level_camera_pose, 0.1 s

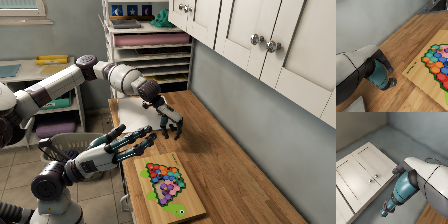R -78 391 512, 66 -19 73, 61 -42 -67, 119, tips 21 -14 152, 30 130 154, 6 130 155. L 53 710 899, 1 99 -14, -99 3 13, 10, tips 21 -36 153, 23 -80 155, 9 -54 93. Camera 803, 3 53 85, 100 -5 0
R481598378566481573561458433119t500500500i500500500m500500500 L513678475501599486401503513010t500500500i500500500m500500500

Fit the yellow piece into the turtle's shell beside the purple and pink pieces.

L510678492503600498400503493010
